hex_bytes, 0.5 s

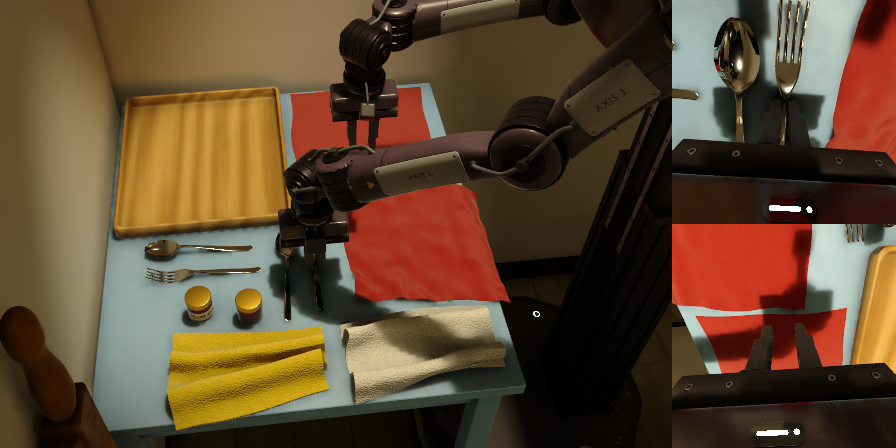R 47 917 995, 0 100 0, -99 0 -12, 24. L -36 1023 807, 0 100 0, 99 0 12, 6. Base. Camera 1039, 0 75 66, 100 0 0

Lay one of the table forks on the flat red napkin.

7937FA7ED800800800C908418D1639800800800F44800800800
